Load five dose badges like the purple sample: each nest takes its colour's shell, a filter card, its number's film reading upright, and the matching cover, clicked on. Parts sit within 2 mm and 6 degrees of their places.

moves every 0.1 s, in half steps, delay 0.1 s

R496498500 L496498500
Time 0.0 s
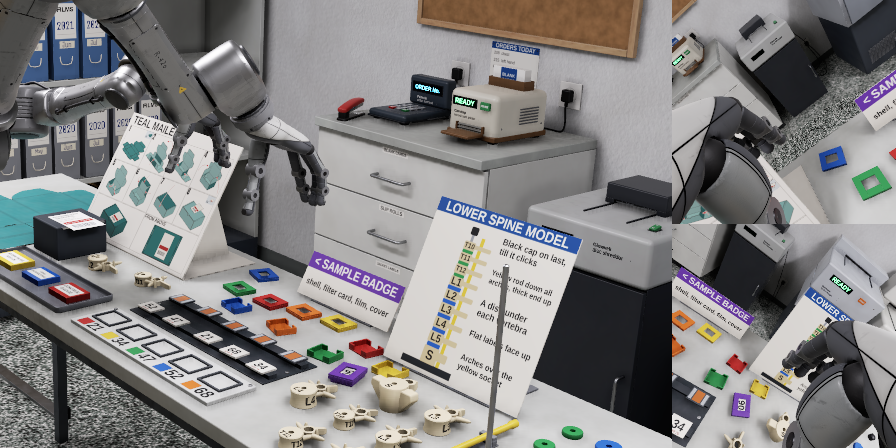C517 R485608653500600500577500564103t509490633i525612635m507613635r489613631e420513575 L441625774500600500423500436104t509510633i525388635m507387635r489387631e348608797

R496492500 L496492500
R496478499e505482504 L498480499e503482499
R496462499e506468500 L498462499e501464498
R496448499e504454506 L496450499e503454499
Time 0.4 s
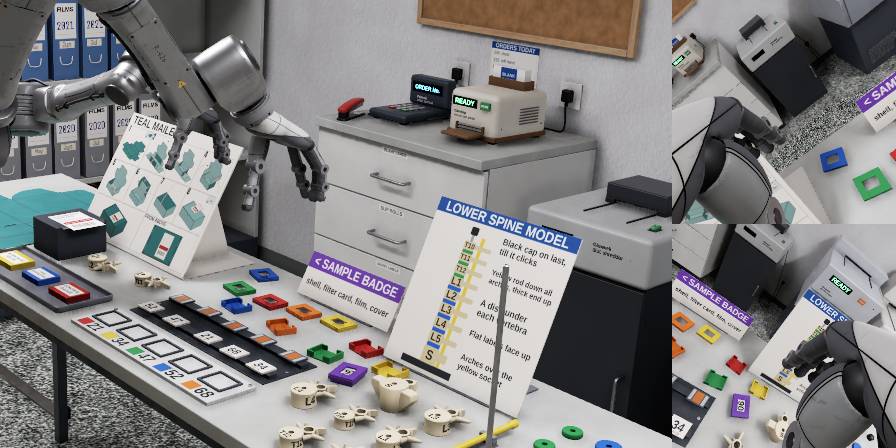C517 R485605653500600500577500564103t509490633i525612635m507613635r489613631e419511576 L441623774500600500423500436104t509510633i525388635m507387635r489387631e348607797

R496444499e496444516 L496444500e503452499
R497448501e500450511 L497448501e503454499
R497454503e505460504 L497456501e502458501
R497460501e506464502 L498462499e500462500
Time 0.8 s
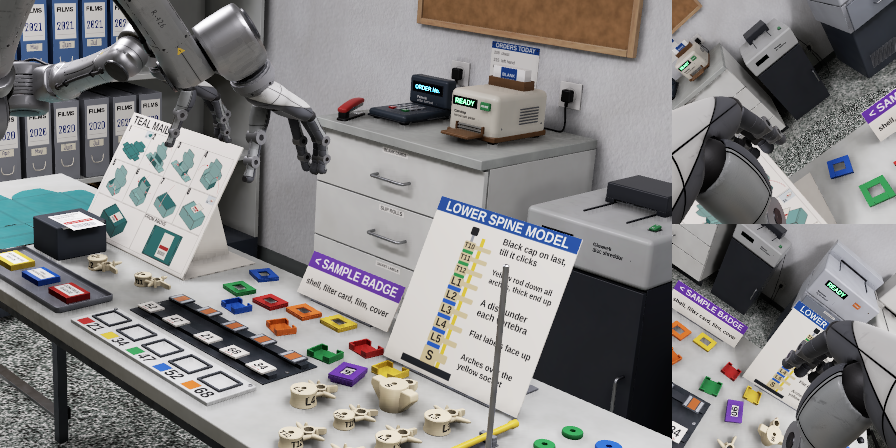C517 R485594653500600500577500564103t509490633i525612635m507613635r489613631e418499577 L441612774500600500423500436104t509510633i525388635m507387635r489387631e348597797

R496470499e516474493 L498470499e498468499
Re520492488 L496486500e496482499
L496496500
hold
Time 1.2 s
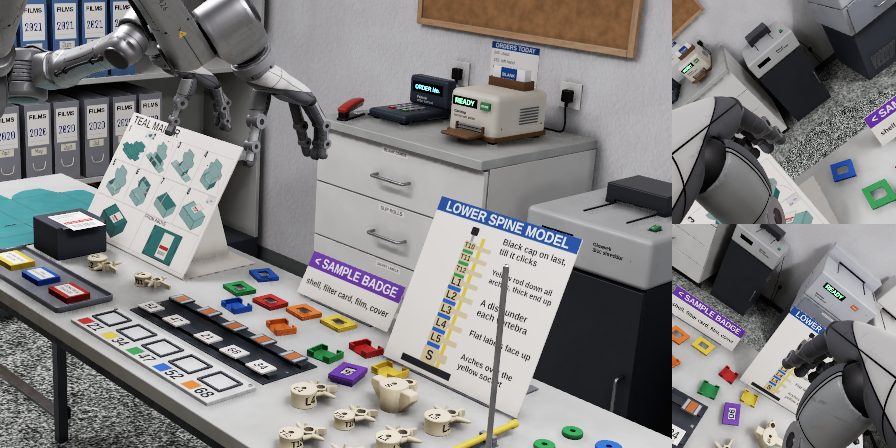C517 R485590653500600500577500564103t509490633i525612635m507613635r489613631e420494575 L441607774500600500423500436104t509510633i525388635m507387635r489387631e348590797

hold
hold
hold
B500495500
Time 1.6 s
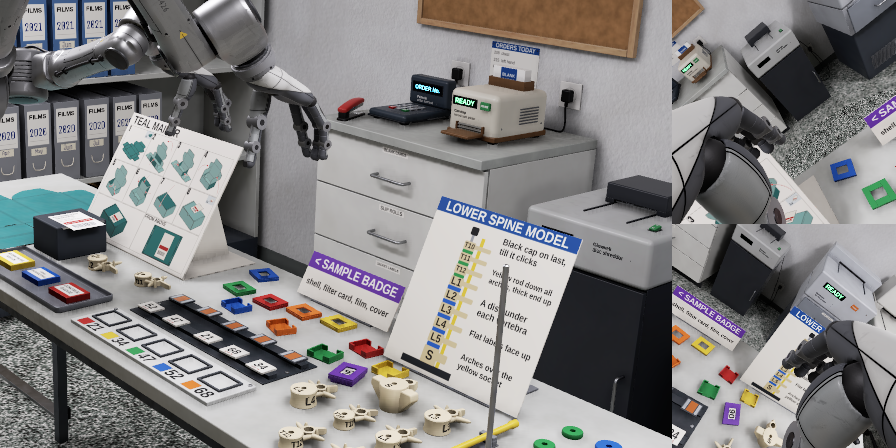C517 R485590654500600500577500564103t509490633i525612635m507613635r489613631e420494575 L441607775500600500423500436104t509510633i525388635m507387635r489387631e348590797

B499487500
B498477500
B497468500
B497460500
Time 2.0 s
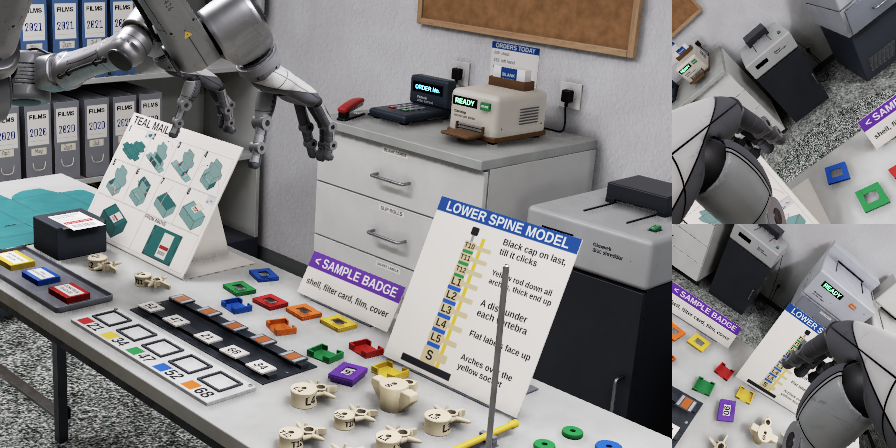C517 R489589649500600500577500564103t509490633i525612635m507613635r489613631e423494571 L444607770500600499423500436104t509510633i525388635m507387635r489387631e351590793

B497454500
B497448500
B496443501
B495440501
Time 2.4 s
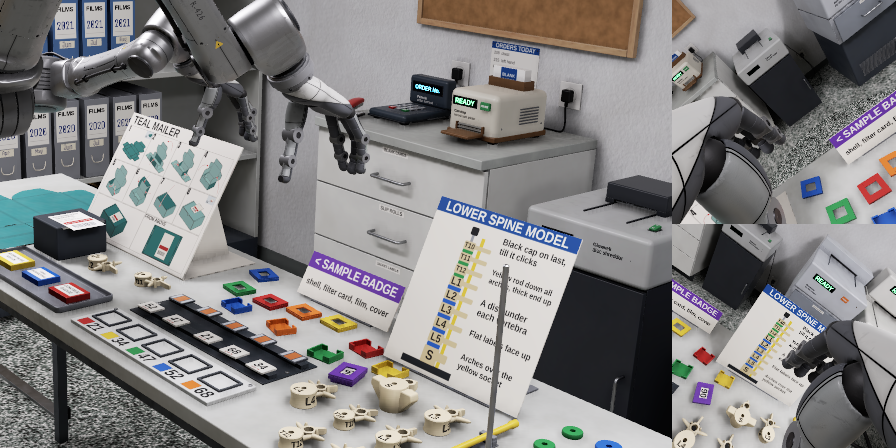C517 R500590634500600500577500564103t509490633i525612635m507613635r489613631e434494555 L455607755500600500423500436104t509510633i525388635m507387635r489387631e362590777

B495438500
B495436500
B496436500
B496438500
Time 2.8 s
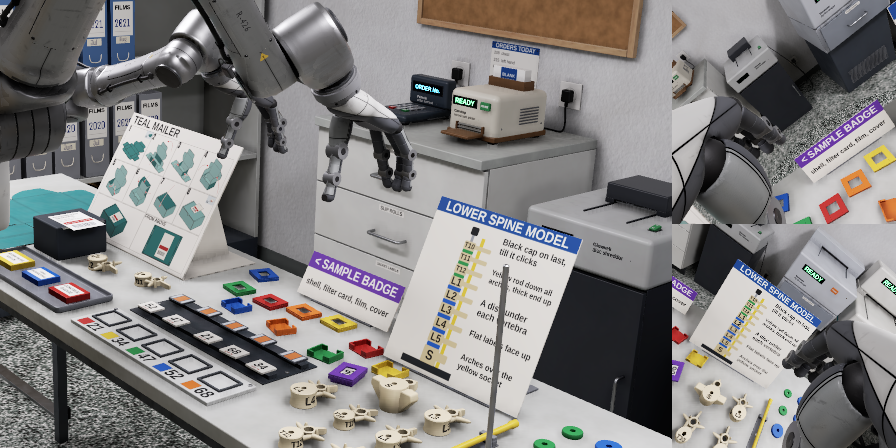C517 R517590609500600500577500564103t509490633i525612635m507613635r489613631e450494534 L472607730500600500423500436104t509510633i525388635m507387635r489387631e377590756

B496441500
B496445500
B496451500
B497458500
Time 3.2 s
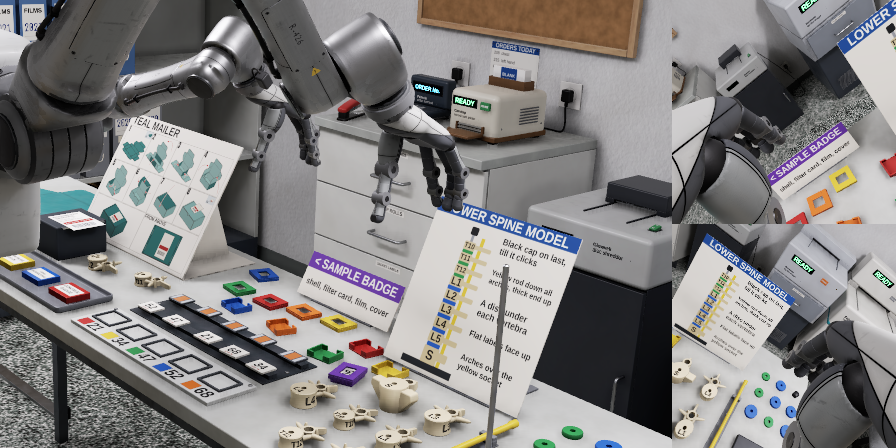C517 R532590589499600500577500564103t509490633i525612635m507613635r489613631e465494513 L487607710500600500423500436104t509510633i525388635m507387635r489387631e392590735

B497465500
B498473500
B498481500
B499490500
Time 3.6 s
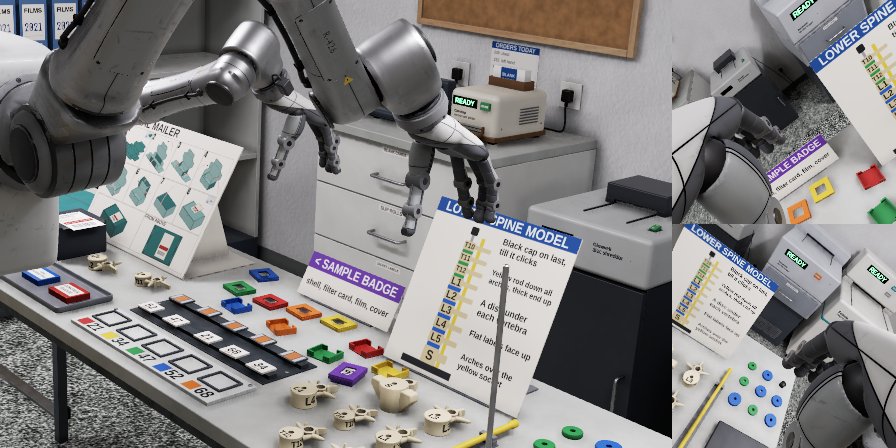C517 R540590578500600500577500564103t509490633i525612635m507613635r489613631e474494500 L495607699500600500423500436104t509510633i525388635m507387635r489387631e401590723

hold
hold
hold
hold
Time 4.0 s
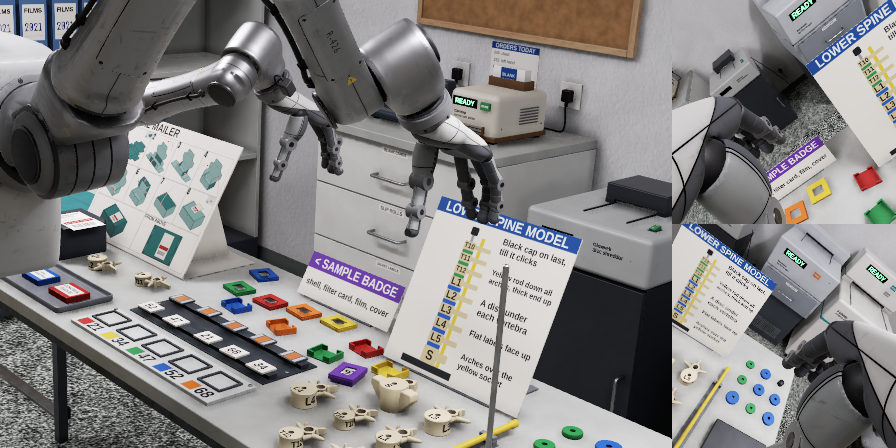C517 R540590577500600500577500564103t509490633i525612635m507613635r489613631e475494498 L495607698500600500423500436104t509510633i525388635m507387635r489387631e403590720

hold
L499498497
Li498500500m499509500r500503500
Li496500500m499532493r499526500
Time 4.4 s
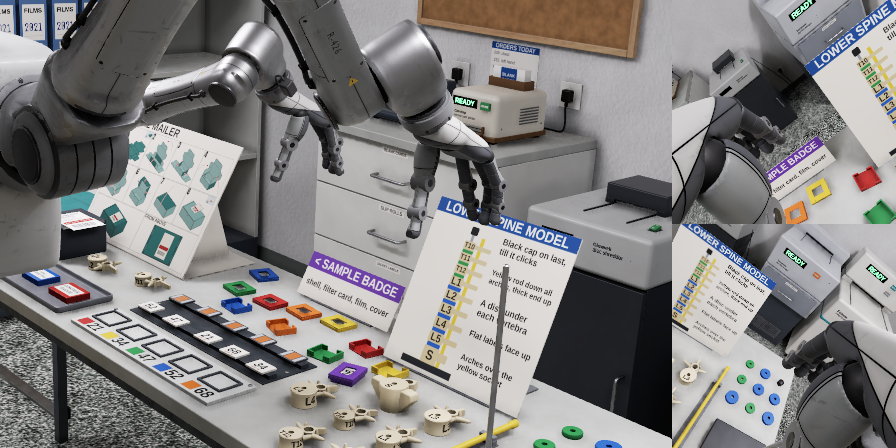C517 R541590576500600500577500564103t509490633i525612635m507613635r489613631e475494498 L496607697500600500423500436104t509510633i525388635m506388635r489387631e403590720

Li493500500m499556471r499558481
Li494500500m501550453r500562454
Lm502529456r501537447
Lr501512465
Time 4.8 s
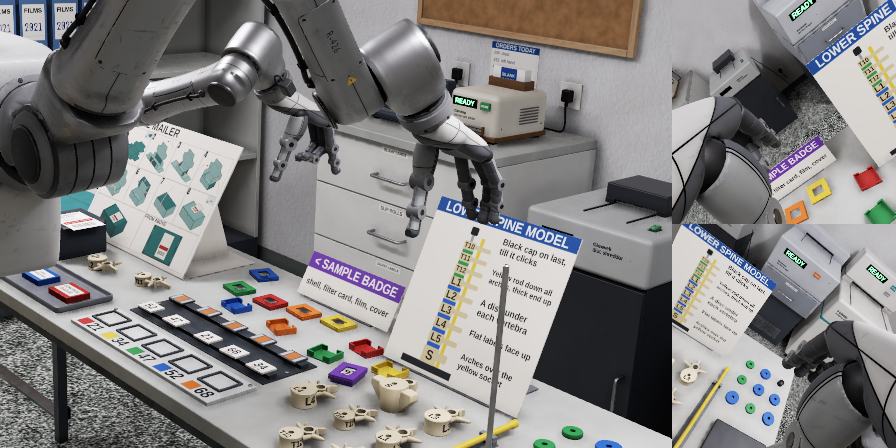C517 R541590577500600500577500564103t509490633i525612635m507613635r489613631e475494498 L496607698500600500423500436075t509510633i518388635m506449597r488453598e403590720

Lm500502490r501502487
Li499500500r501500493
hold
hold
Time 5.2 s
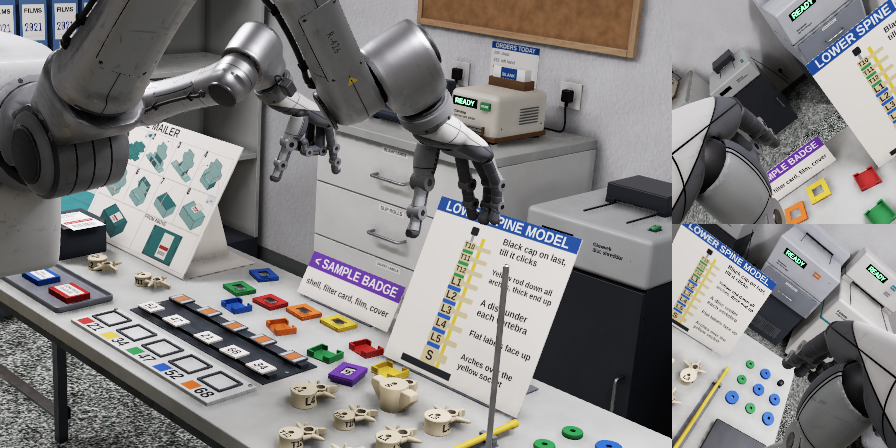C517 R541590577500600500577500564103t509490633i525612635m507613635r489613631e475494498 L496607698500600500423500436074t509510633i516388634m506453580r489457573e403590720

L490510509t501496500i500506501
L481526521t501493501i500510501
L471546536t501490501i500511501
L464560548500502500500t502490500i500510500
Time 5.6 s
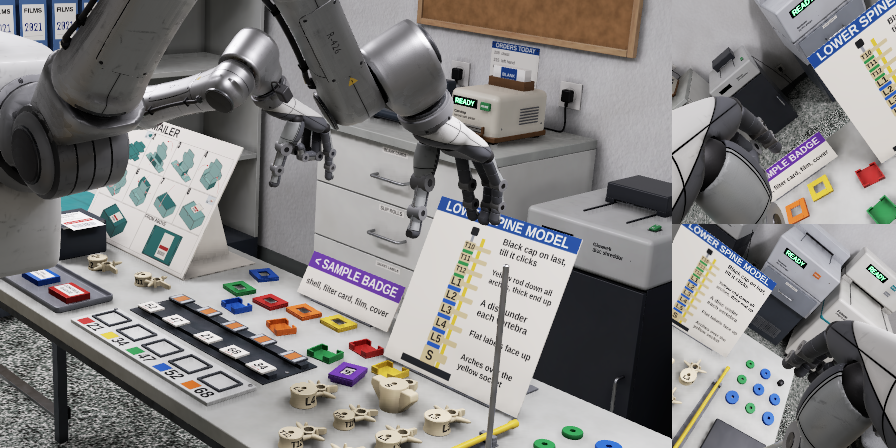C517 R541590577500600500577500564103t509490633i525612635m507613635r489613631e475494498 L494611701500600500423500436064t510505634i516396635m506453580r489457571e400592721

L459572557t502489500i500510500
L455576560500502500500t502490500i500510500
L455576560501504498500t502491500i500510500
L455578560t502490500i500505500e426526508
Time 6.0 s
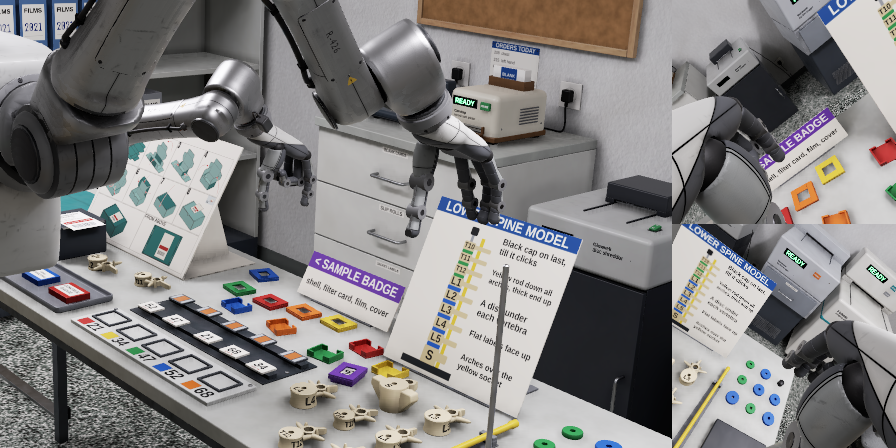C517 R541590577500600500577500564103t509490633i525612635m507613635r489613631e475494498 L485627713499600500422499437044t512491634i516409636m506453580r489457571e386599724

L455578560500502500500t501497500i500505500
L457578561500504500500t501497500
L457578561
L455576560501504498500
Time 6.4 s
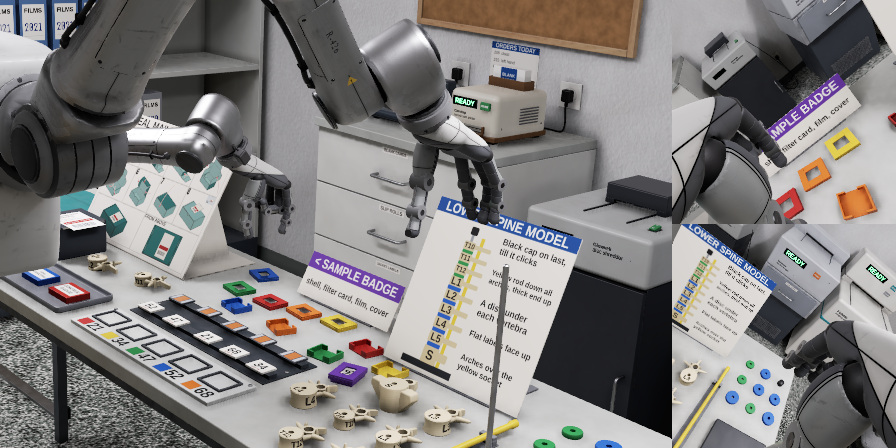C517 R541590577500600500577500564103t509490633i525612635m507613635r489613631e475494498 L477644726499600500420499440035t513485634i516415636m506453580r489457571e371605725

L455576560t500498500
L455576560500502500500t500494500i501509499m500500499r500500499
L458576559500502500500t500502500i500501500m500500501r499500500
L459574555501504498500t500501500i500499500m500500501r499500500e468512494
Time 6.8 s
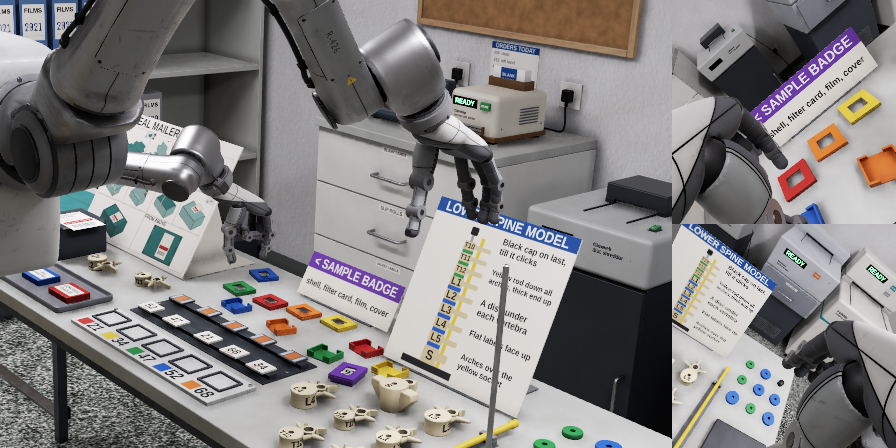C517 R541590577500600500577500564103t509490633i525612635m507613635r489613631e475494498 L469659737499600500419499441031t513482634i517418635m506453580r489457571e359609724

L465568546t500501500i500495500r500500501e476510495
L470556538r501500500
L480542524
L489528511i499500500
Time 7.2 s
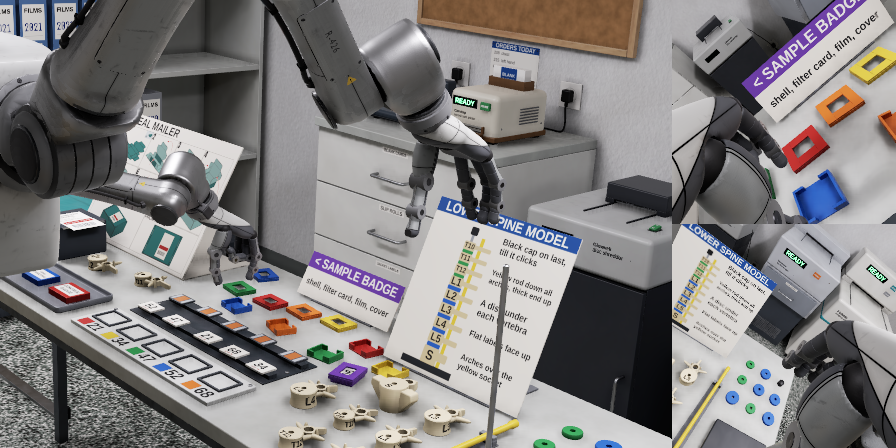C517 R541590577500600500577500564103t509490633i525612635m507613635r489613631e475494498 L462673748500600500418500443032t513483634i517416635m506453581r489457572e353611723

L497514503
hold
hold
hold
hold
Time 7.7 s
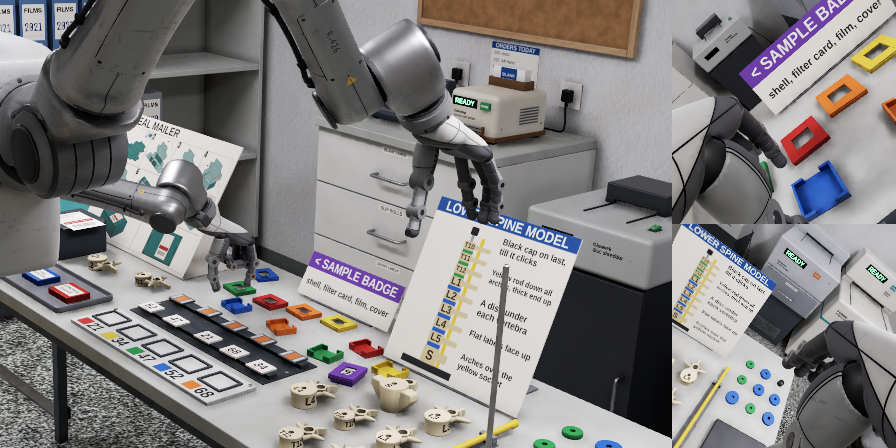C517 R541590577500600500577500564103t509490633i525612635m507613635r489613631e475494498 L461678750500600500418500442032t513482634i516416635m506453581r490457571e353613722

hold
L496496499
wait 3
L499508502
L499518502
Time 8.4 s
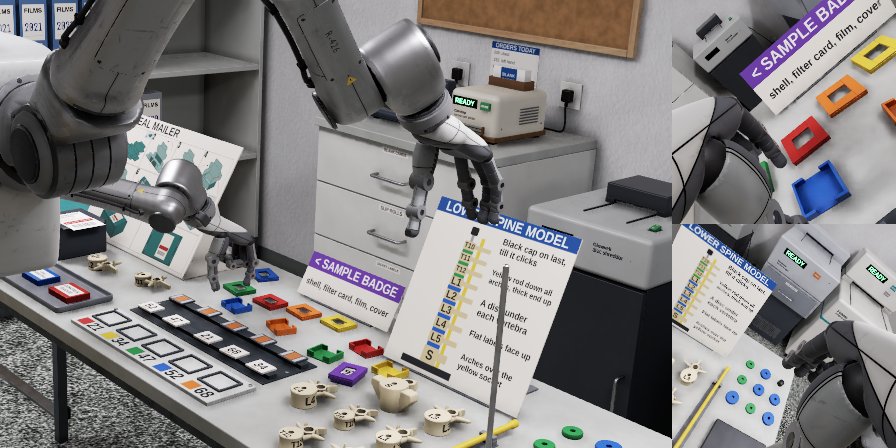C517 R541590577500600500577500564103t509490633i525612635m507613635r489613631e475494498 L460677750500600500418500442032t513482634i516416635m506453581r490457571e352613722

L499528502
L501532503
L500526500
L497518501
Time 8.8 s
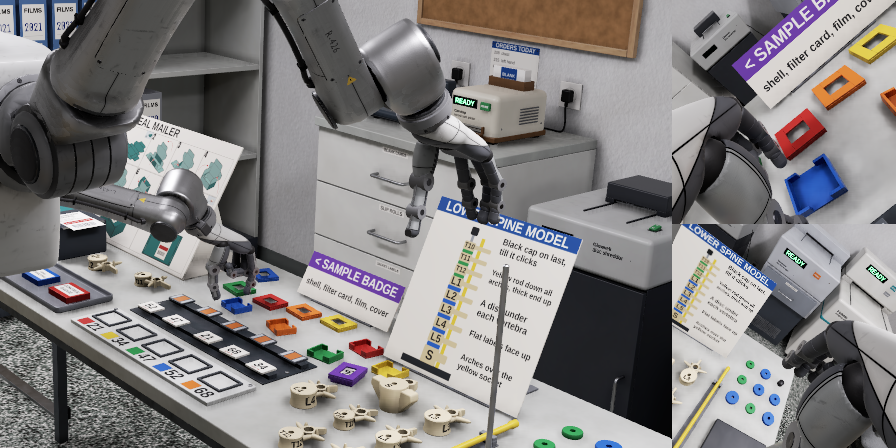C517 R541590577500600500577500564103t509490633i525612635m507613635r489613631e475494498 L461683750500600500418500442032t513482634i516416635m506453581r490457571e354616720

R496498499 L498508499
hold
hold
Lt500499500i500501500
L498500499t500496500i500505500
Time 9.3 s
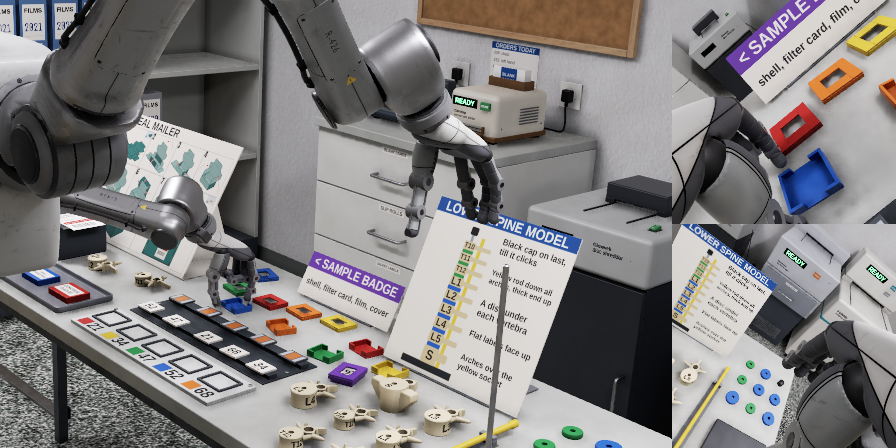C517 R540590577500600500577500564103t509490633i525612635m507613635r489613631e475494498 L461685751500600500418500442032t513482634i516416635m506453581r490457571e354617719

hold
Lt500496500i500505500
Lt500497500i500505500
Lt500497500
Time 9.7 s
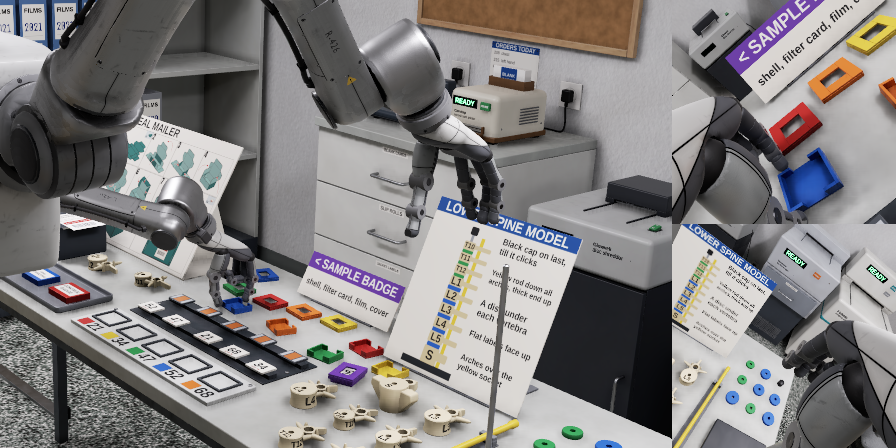C517 R541590577500600500577500564103t509490633i525612635m507613635r489613631e475494498 L461686751500600500418500442025t514478634i516421635m507453580r490457571e354617719

Lt501496500i500505500
Lt500499500i500500501
Lt500496499i500505499m500500499
Lt500490498i501511497m500500496r500500497
L498496499t501486497i502515496
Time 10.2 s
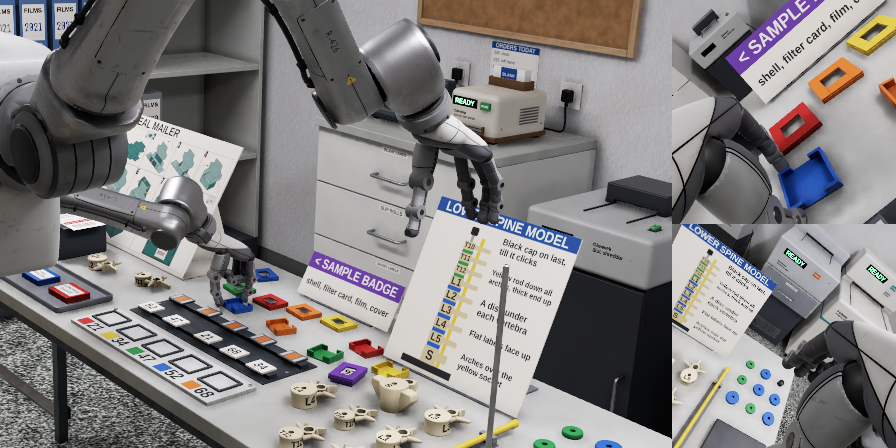C517 R540590577500600500577500564103t509490633i525612635m507613635r489613631e475494498 L461686751500600500418500442022t514476634i516424636m507453580r490457571e354617719

L498484499t501486497i502513497m500500497r500500497
L498472495t501485497i502513497m500500497r500500497
L495460479500498500500t501485497m500500497r500500497
L492454460t501486497m500500497r500500497
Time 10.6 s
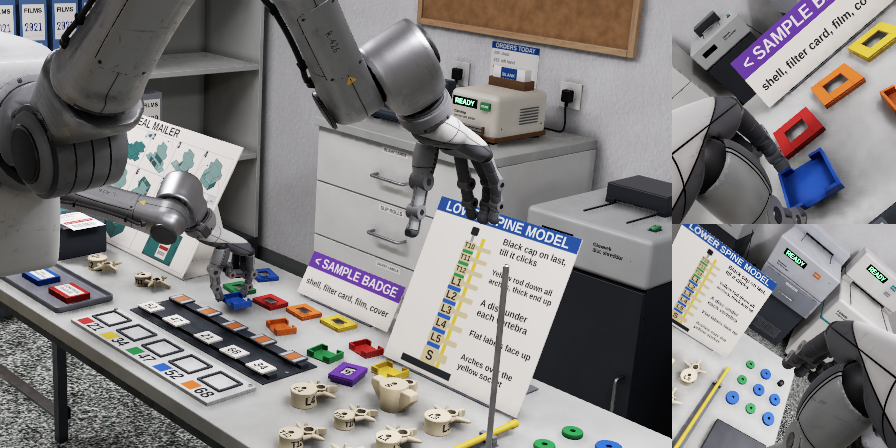C517 R541590577500600500577500564103t509490633i525612635m507613635r489613631e475494498 L461682750500600500418500442021t514476634i517425635m507453575r490456567e354616720

L486464432500496500500t501485497m500500497r500500497
L482478407t501485497m500500497r500499497e480512490
L482490392499496502500t501486497m500500497r500499497
L481496390499494502500t501486497m500500497
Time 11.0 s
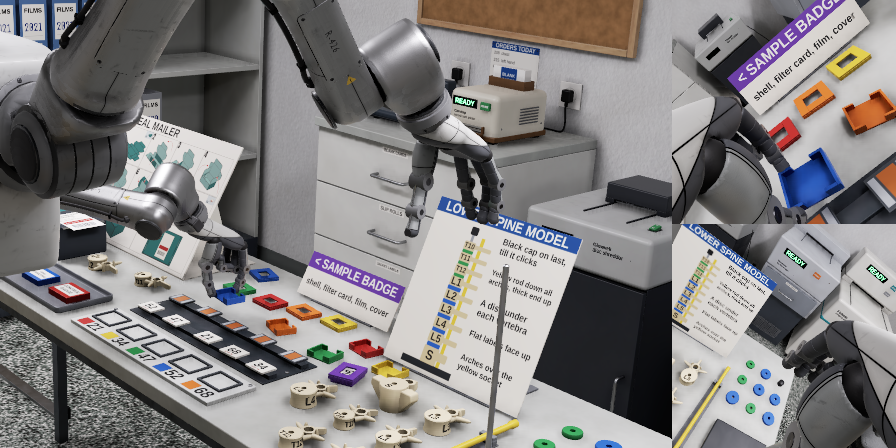C517 R540590577500600500577500564103t509490633i525612635m507613635r489613631e475494498 L458675734500600501420501440021t514476634i517425635m507453571r490456563e349616719

L479500389t501486497m500499497r499499498
L479500389498496499500t501486497
L479500387498496499500t501485497i501513497r500498499
L479502389499494502500t501486497e507542464
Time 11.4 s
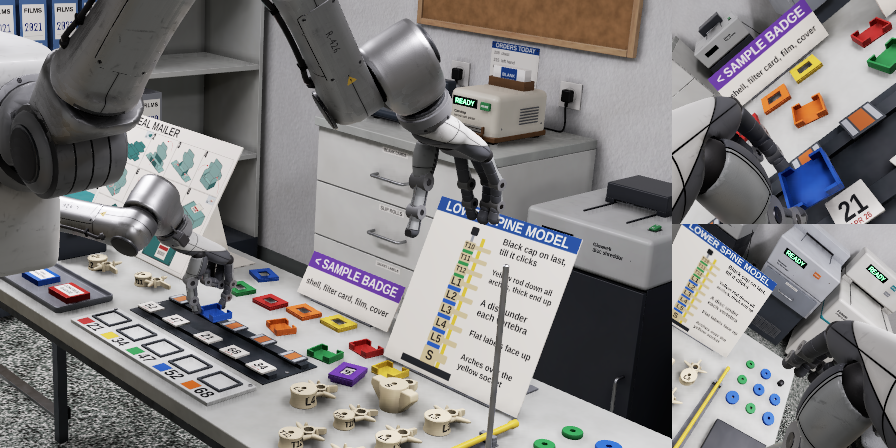C517 R541590577500600500577500564103t509490633i525612635m507613635r489613631e475494498 L453675711501600500422501437021t514476634i517425635m507452568r489455561e346625713

L479502389t501486497r500499500e514540463
L482502392499496502500t501486497e516544459
L483504405t501486497e514542458
L485506421500498500500t501486497e513534462
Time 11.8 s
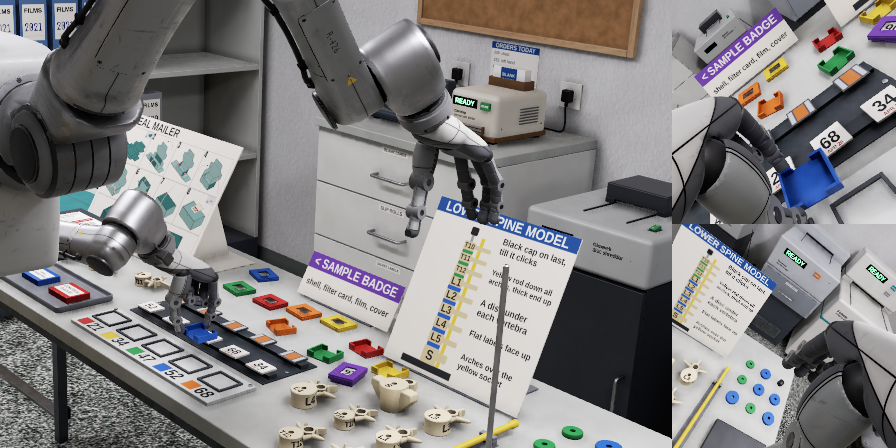C517 R541590577500600500577500564103t509490633i525612635m507613635r489613631e476494498 L449676688500600500425500434021t514476634i516425635m507452568r489453560e347634705

L488512448t501486497e508524473
L492516471t501486497e504514484
L496510488t501486497
Lt501486497
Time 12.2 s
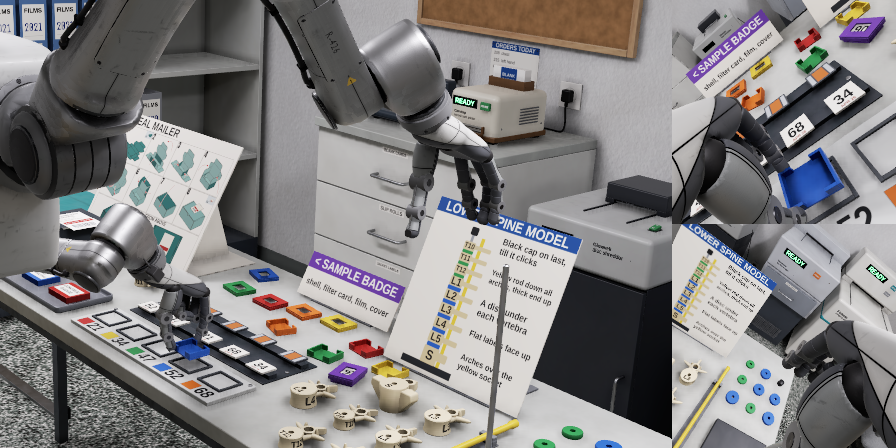C517 R541590577500600500577500564103t509490633i525612635m507613635r489613631e475494499 L447678678500600501425500434021t514476634i516425635m507452568r489453560e348640698

Lt501486497
Lt501485497
Lt501485497
Lt501486497
L497500501t501486497
L497500503t501486497
Lt501486497
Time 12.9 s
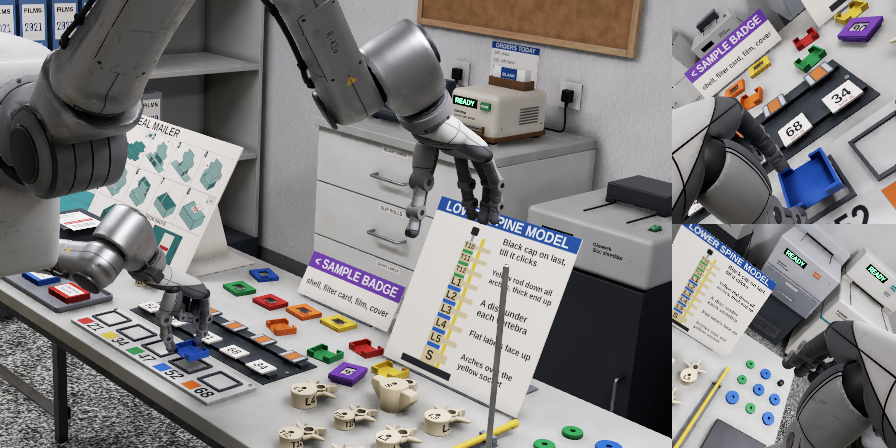C517 R541590577500600500577500564103t509490633i525612635m507613635r489613631e475494498 L447678678500600500425500434021t514476634i516425635m507452568r489453560e348640698

Lt501486497
L498500499t501486497
Lt501486497
L498504499498498499500t501486497
L496512500496494499500t501486497
L496518500496494499500t501486497
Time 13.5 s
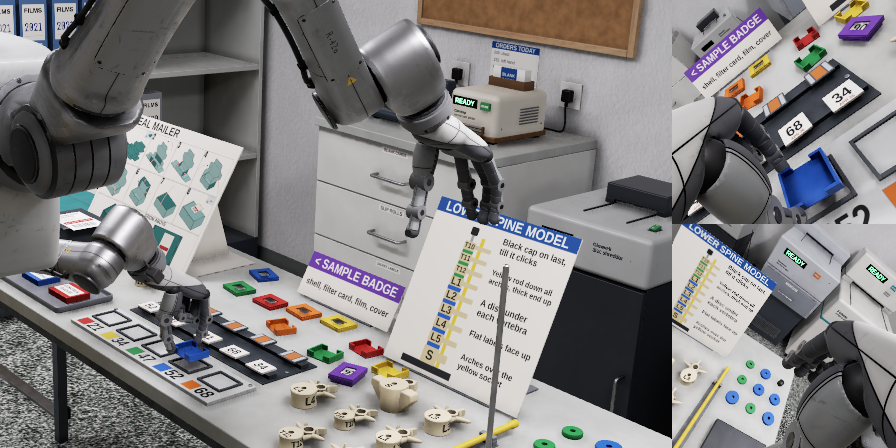C517 R541590577500600500577500564103t509490633i525612635m507613635r489613631e475494498 L447679678500600500425500433021t514476634i516425635m507452568r489453560e348640698

L496514500t501486497
L498510499t501486497
L498510499t501486497
L498508499t501486497
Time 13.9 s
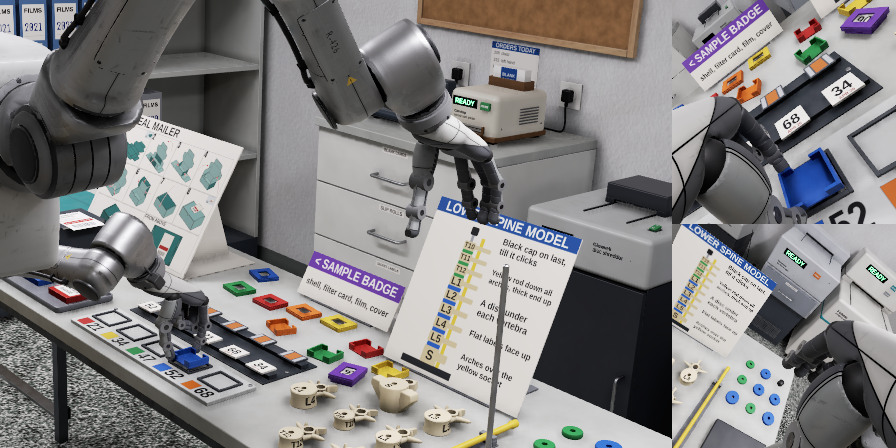C517 R541590577500600500577500564103t509490633i525612635m507613635r489613631e475494498 L447682678500600498427499431021t514476634i516425635m507452568r489453560e347641696

Lt501486497
Lt501485497
Lt501485497
Lt501486497
Lt501493499i501507499
Lt500499500i500500501
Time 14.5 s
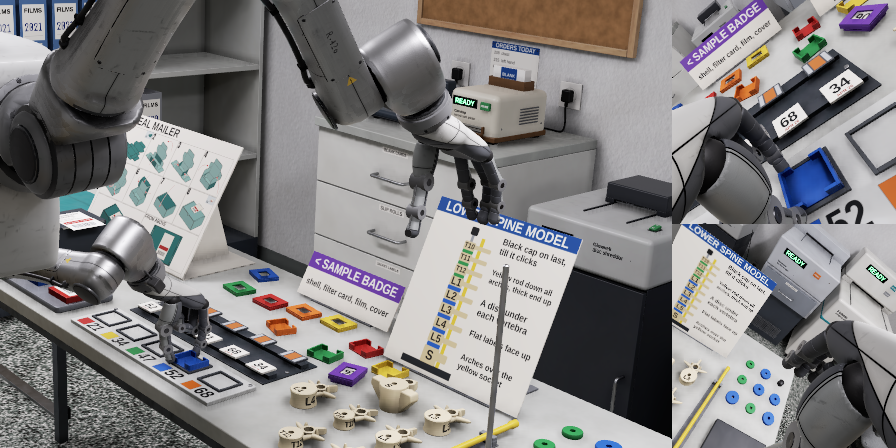C517 R541590577500600500577500564103t509490633i525612635m507613635r489613631e475494498 L447683678501600498427499431021t514476634i516425635m507452568r489453560e347641696

Lt500501500i500499500
hold
Lt500501500i500499500
Lt500501500i500499500
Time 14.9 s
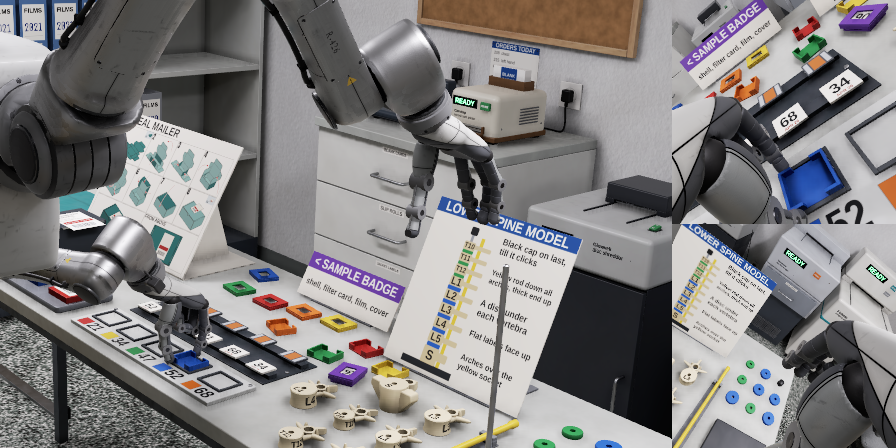C517 R541590577500600500577500564103t509490633i525612635m507613635r489613631e475494498 L447683678501600498427499431024t514478634i516423635m507452568r489453560e347641696

Lt499505500i500495500m500500501
Li500492500m500501506r500502505
Lm500502508r500503507
Li500498500m500501508r500503507
